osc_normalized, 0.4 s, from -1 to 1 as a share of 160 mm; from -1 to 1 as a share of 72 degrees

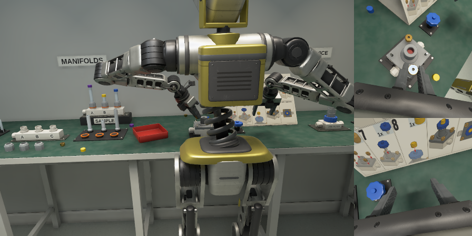R 392 -279 105, 52 -1 -85, -2 -100 0, 76. L 344 58 118, 30 -52 -80, -86 -50 0, 21. Base. Camera -751 155 451, 95 0 -30, -1 -100 -3

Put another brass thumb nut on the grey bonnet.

[0.000, 0.000, 0.000, 0.000, 0.000, 0.000, -0.39, -0.002, 0.004, -0.069, 0.000, 0.000, 0.000, 0.74, 0.000, 0.000, 0.000]
